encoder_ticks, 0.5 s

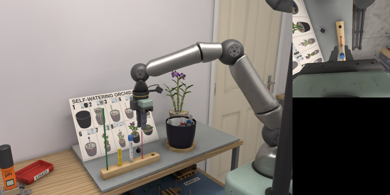R joints -38 27 21 83 -9 72 -30, 377 436 199, -1 0 -100, -100 0 1, 21. Torso joints 503. Base. Camera -411 906 562, 82 -51 -25, -54 -84 -2
1620,2353,2286,2989,1941,2872,1702,21,503,0,0,2048

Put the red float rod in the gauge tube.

1620,2358,2284,3019,1935,2831,1706,21,503,0,0,2048
